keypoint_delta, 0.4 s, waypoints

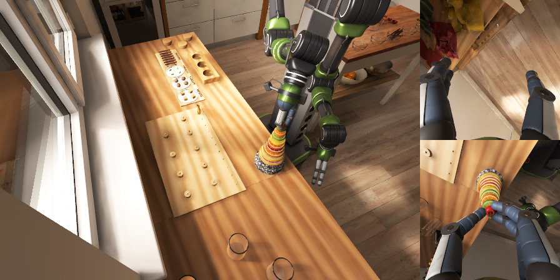R 235 561 505, 5 100 -4, 57 0 82, 9, tips 0 -15 146, 12 11 146, -12 11 146. L 482 923 521, -8 89 -45, 40 45 80, 126, tips 0 75 145, 12 -74 147, -12 -74 147. Base. Camera 1640, 0 79 61, 100 0 0

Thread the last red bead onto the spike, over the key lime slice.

R493491506499500497504500504t500498500i500502500m500502500 L500500501 B500501500
